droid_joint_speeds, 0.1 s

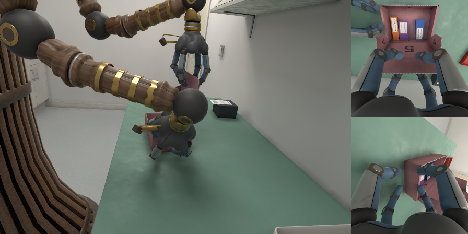R joints 18 12 0 68 41 -99 -72, 563 -205 922, -8 70 -71, 62 59 52, 67, tips 0 -42 179, 41 0 179, 2 45 179, -42 0 178. L joints -27 24 0 87 -2 -109 -11, 655 -41 1108, 6 1 -100, -79 61 -4, 50, tips 0 34 179, 36 0 179, 0 -35 179, -36 0 179. Torso joints 690. Base. Camera 483 -849 1266, 15 92 -36, 99 -12 9

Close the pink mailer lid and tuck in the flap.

[0.00, 0.01, 0.00, -0.01, 0.00, 0.00, 0.00, 0.73, 0.000, 0.000, 0.000, 0.000, 0.000, 0.000, 0.000, -0.011, 0.000, 0.000, 0.000, 0.000, -0.02, -0.08, -0.06, 0.18, -0.13, 0.09, 0.08, 0.79, 0.000, -0.016, 0.000, -0.020, 0.000, 0.000, 0.000, 0.019, 0.001, 0.014, 0.000, 0.001, 0.000, 0.000, 0.000, 0.00]
